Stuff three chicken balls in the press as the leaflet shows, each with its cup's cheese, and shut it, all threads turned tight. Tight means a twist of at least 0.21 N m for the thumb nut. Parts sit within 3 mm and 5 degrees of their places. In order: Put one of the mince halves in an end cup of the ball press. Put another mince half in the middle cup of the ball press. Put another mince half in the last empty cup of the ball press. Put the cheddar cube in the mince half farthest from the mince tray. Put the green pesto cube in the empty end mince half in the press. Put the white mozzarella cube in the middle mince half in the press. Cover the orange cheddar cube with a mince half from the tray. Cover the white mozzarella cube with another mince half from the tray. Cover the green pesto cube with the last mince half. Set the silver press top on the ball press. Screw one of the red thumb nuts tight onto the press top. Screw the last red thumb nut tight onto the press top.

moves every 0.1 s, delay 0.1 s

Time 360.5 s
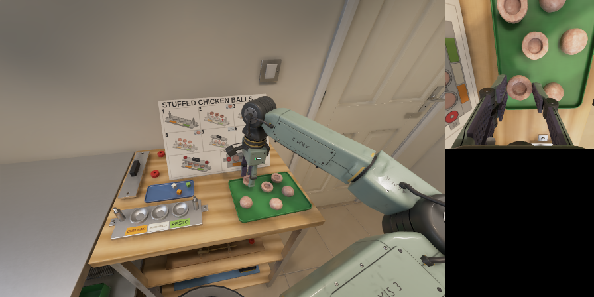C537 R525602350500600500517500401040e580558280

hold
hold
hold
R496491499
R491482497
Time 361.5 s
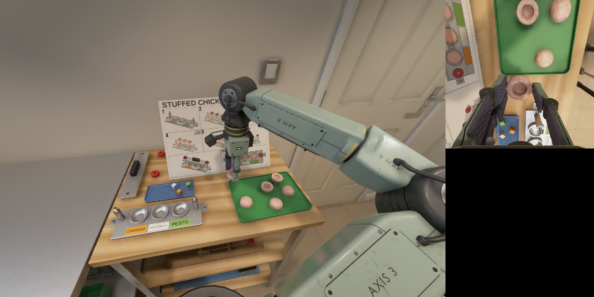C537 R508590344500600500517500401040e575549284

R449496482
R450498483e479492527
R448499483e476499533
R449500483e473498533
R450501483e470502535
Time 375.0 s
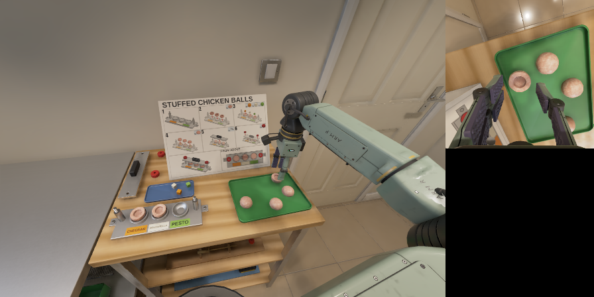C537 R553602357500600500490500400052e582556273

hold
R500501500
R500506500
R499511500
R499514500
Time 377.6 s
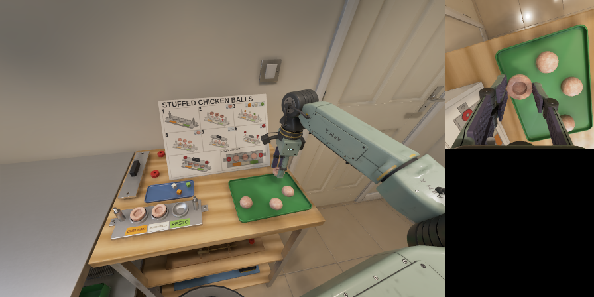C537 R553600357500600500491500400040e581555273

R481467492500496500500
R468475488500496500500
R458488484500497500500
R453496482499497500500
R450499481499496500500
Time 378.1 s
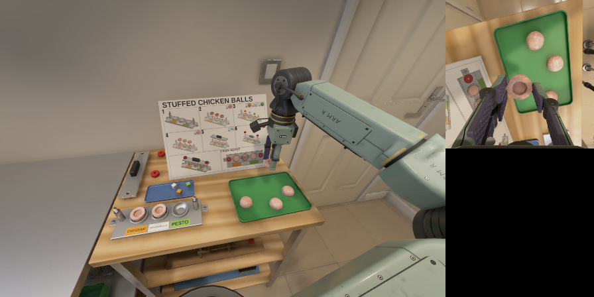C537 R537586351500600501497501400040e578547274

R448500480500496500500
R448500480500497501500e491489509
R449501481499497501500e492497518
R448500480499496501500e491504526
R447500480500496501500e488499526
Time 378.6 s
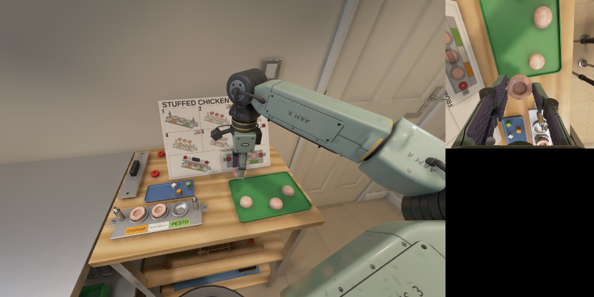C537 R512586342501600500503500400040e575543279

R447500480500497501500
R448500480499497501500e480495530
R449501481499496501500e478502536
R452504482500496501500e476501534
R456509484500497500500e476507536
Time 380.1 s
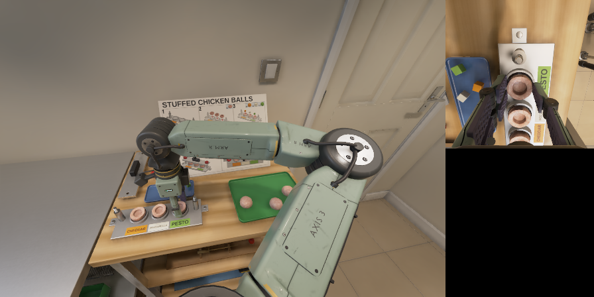C537 R467608324500600500516500401043e556550310

hold
hold
hold
R500497500500502500500
R500495500500507500500
R500492501500520500500e500501501
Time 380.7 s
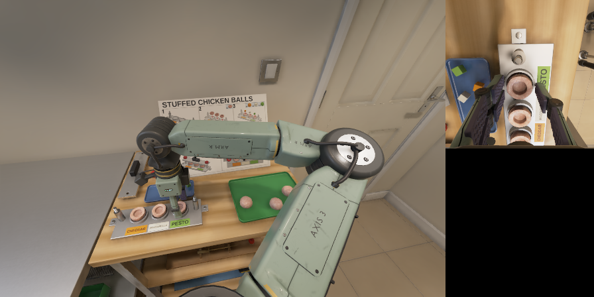C537 R467607324500600500513500401049e556549310

R499490502500533500472e499500501
R498491505500539500500e498496500
R498493508500540500500e497497502
R497494512500540500500e496500505
R496496516500539500500e494503507
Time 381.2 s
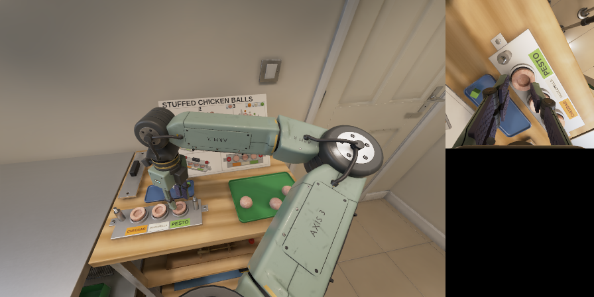C537 R466602328500600500445500416025e555548311

R494498520500540500500e492498506
R494499522500541500500e491503509
R494499522500541500500e491501508
R495501520500540500500e492497505
R496502516500539500500e494502506
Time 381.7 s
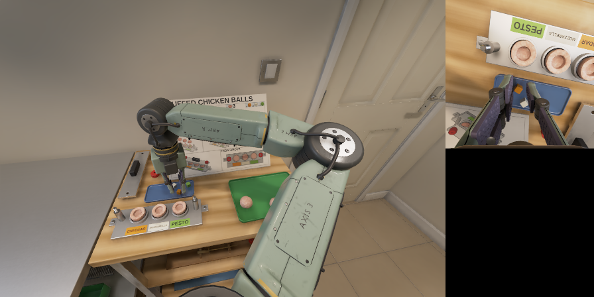C537 R463601339500600500403500477021e550548315

R497504512501538500500e497502504
R498504508501528500500
R499503504500517500500
R499502501500507500500
hold
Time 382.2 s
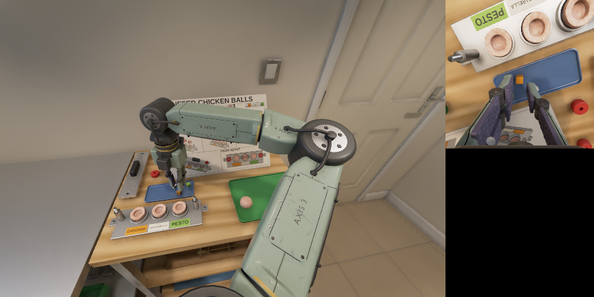C537 R462603343500600500402500521021e548548316

hold
hold
hold
R501507500500501500500
R501513499
R500516499500501500500
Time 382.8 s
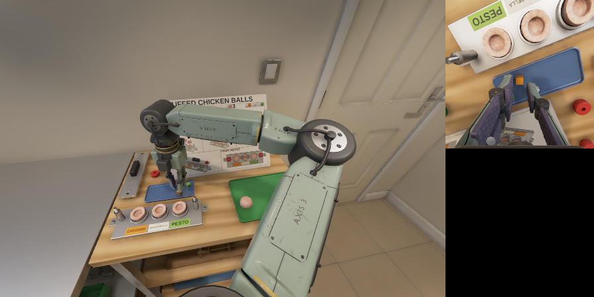C537 R463606343500600500402500521021e549549316

R500515500
R500510500
R500505499
hold
hold
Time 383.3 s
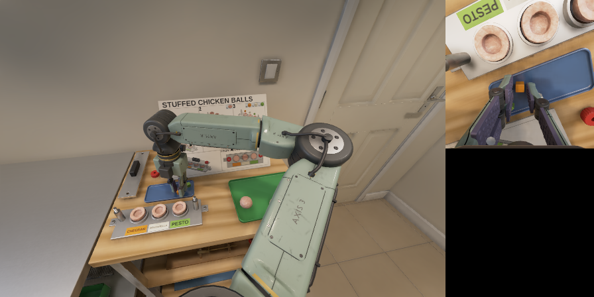C537 R463611342500600500402500522021e549550316

R500500501500500500491
hold
R500500500
hold
R500499500
R500493500
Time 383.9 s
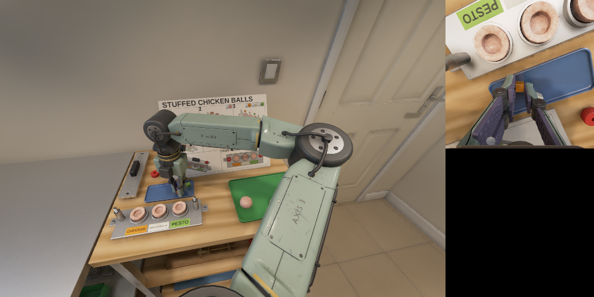C537 R463611343500600500402500522014e549550316

R500486500
R500482500
R500484500
R500491500
R500497500
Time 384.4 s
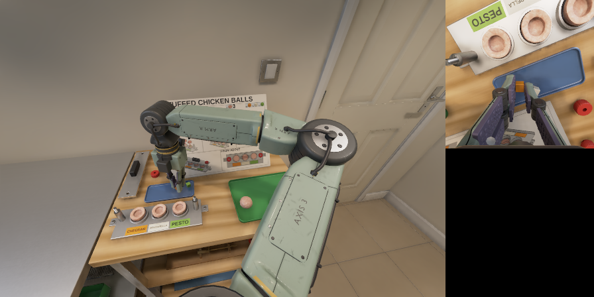C537 R463604343500600500402500522014e549547315

hold
hold
R499497499500492500500
R497494497500483500500
R492493494500473500500
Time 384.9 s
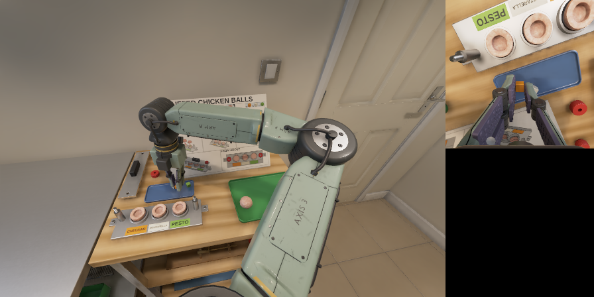C537 R462602342500600500401500514014e549547315

R488493490500466500500
R483494485500462500500e488511513
R479496481500462500500e484512515
R477497480500462500500
R477499480500462500500
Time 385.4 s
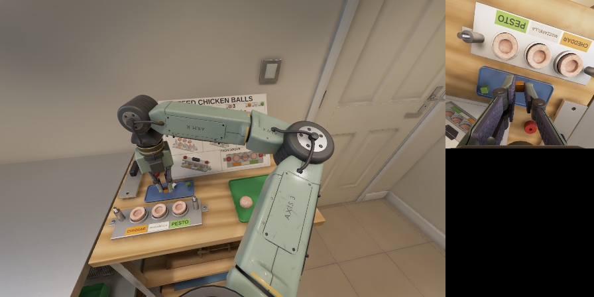C537 R453599334500600500417500444014e541552323

R478499480500462500500
R477500480499462500500
R478501480499462500500
R479502481500462500500e478502510
R482503484500462501500e483496505
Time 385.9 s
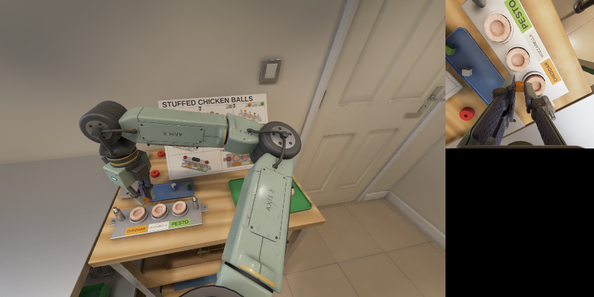C537 R441599323500600500474500403014e529556329

R487504489500464501500e487502505
R493507493500473500500
R496510497500484500500
R499510499500493500500
R500508500
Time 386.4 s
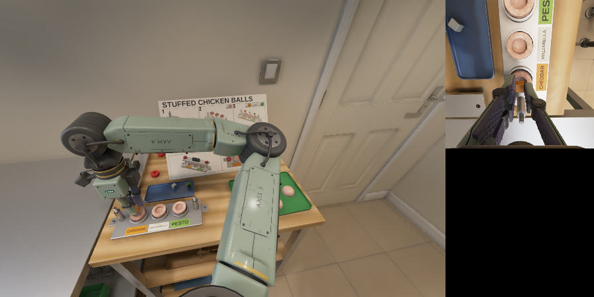C537 R437603319500600500516500401014e525559332

R500507500
R500506500
R500504500
R500502500500500500509
hold
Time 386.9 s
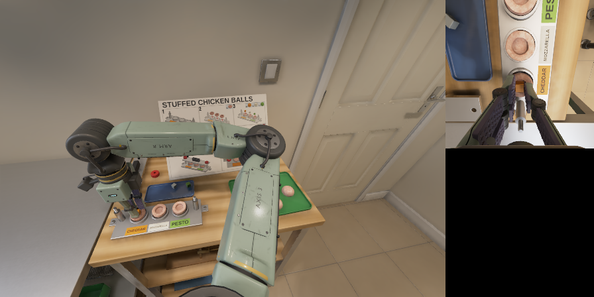C537 R437606320500600500516500401014e525560332

hold
hold
hold
hold
R500496500500498500500
R501492501500494500500
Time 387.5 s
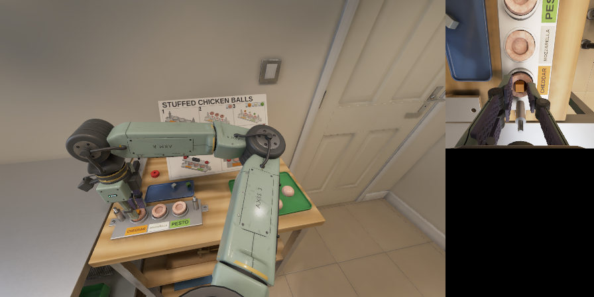C537 R437606320500600500516500401023e525560332

R504491504500482500503e505494497
R509493508500471500500e511494495
R515495514500466500500e517494492
R520497519500465500500e522498491
R523498522500464500500e522504492
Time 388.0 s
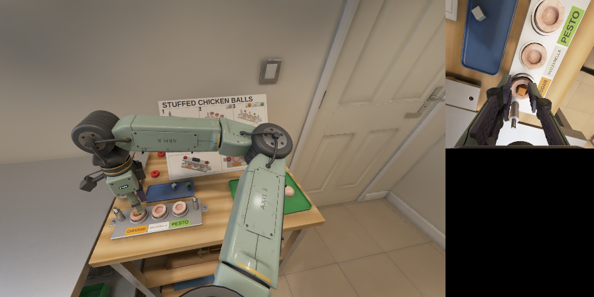C537 R441602324500600500557500418026e531557329

R524498523500464500500e523501490
R524499523500464500500e522500489
R524500523500464500500e521495487
R523500522500465500500e518498489
R524500523501464500500e518497488
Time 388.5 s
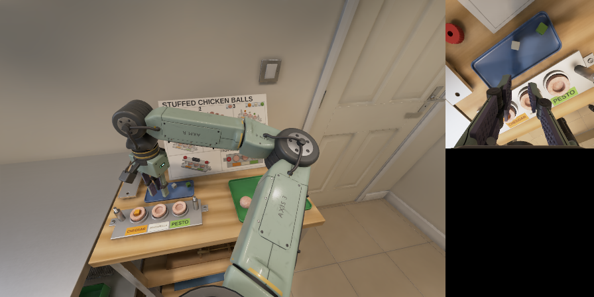C537 R454601336499600500596500472026e543558323

R524501523501464500500e515503491
R524501522501464499500e514501491
R521502520500465499500e512498491
R518503517500466500500e510504494
R512504512500474500500
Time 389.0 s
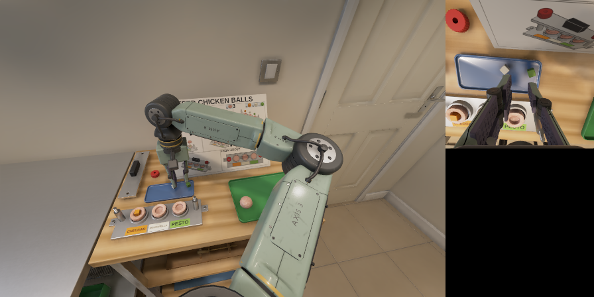C537 R467602348500600500593500537026e551559318

R507504508501485500500
R503502503501493500500
hold
R500500500
hold
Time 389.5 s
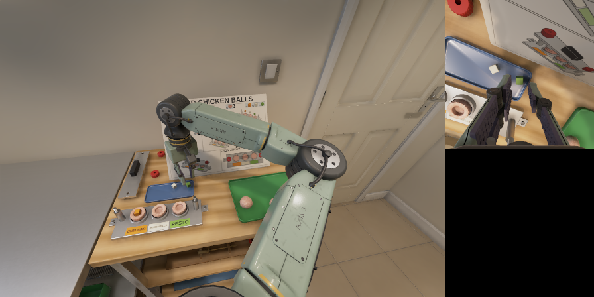C537 R470603351500600500584500555026e552561318

R500501500
R500507500
R499513500
R499516500
R499515500
R500509500
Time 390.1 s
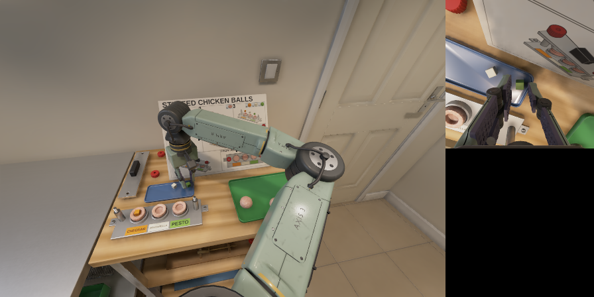C537 R469609351500600500584500555026e552563319

R500505500
hold
hold
R500500500500500500486
hold
hold
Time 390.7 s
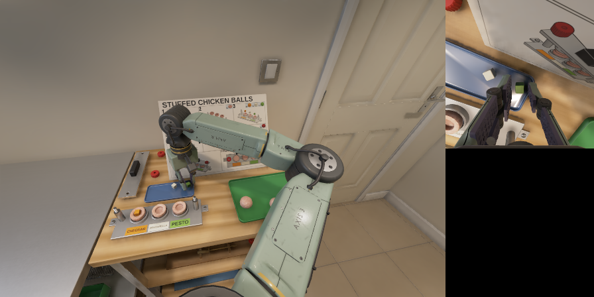C537 R469611351500600500584500555026e553565319

hold
hold
hold
R500498500
R500492500
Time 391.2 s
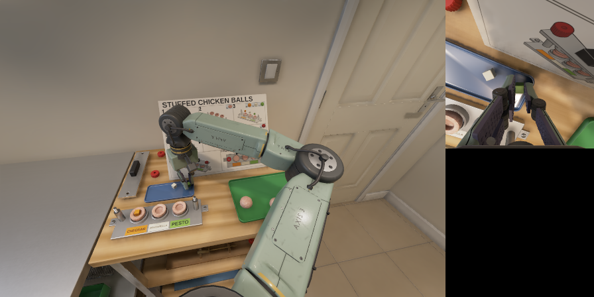C537 R469611351500600500584500555014e553565319

R500486500
R500483500
R500484500
R500490500
hold
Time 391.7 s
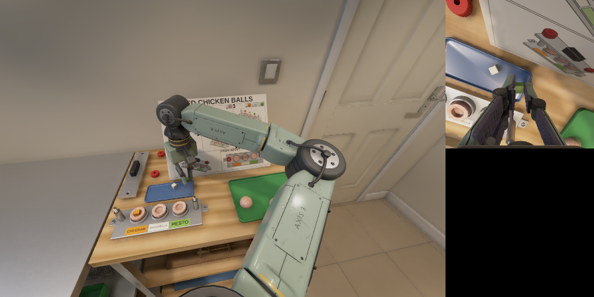C537 R469603351500600500584500555014e552561318

hold
hold
R500498499500508500500
R500495498500517500500
R500493495500528500500
R499493491500535500500
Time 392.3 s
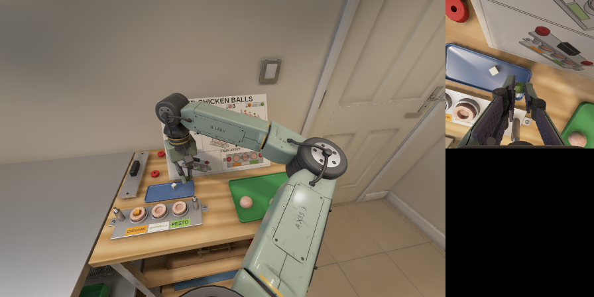C537 R469602351500600500590500544014e552560318

R499494486500538500500
R499495481499539500500
R499496479499538500500e504478487
R499497477500539500500
R499499476500540500500e505491491
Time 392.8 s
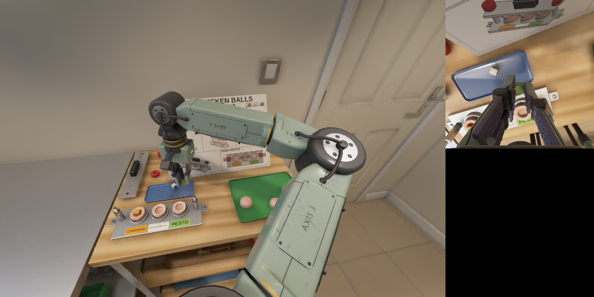C537 R469599342500600500597500477014e553550313

R499500476499539500500e505499495
R499501477499539500500e504503498
R498501478500538500500e504499496
R499502481500539500500e503503499
R499503485499537500500e503502499
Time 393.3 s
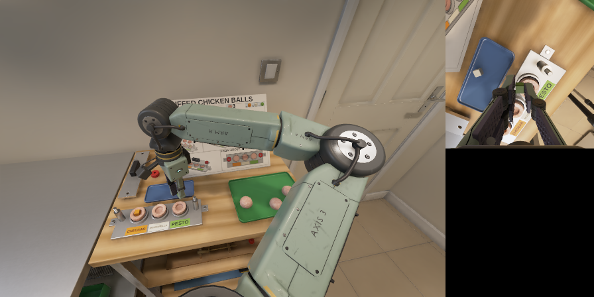C537 R468599328500600501550500414014e556547309

R499505491499527501500e502498497
R500507494500517500500e501496496
R500508497500508500500e501500499
R500508499e501503501
R500507500e500502501
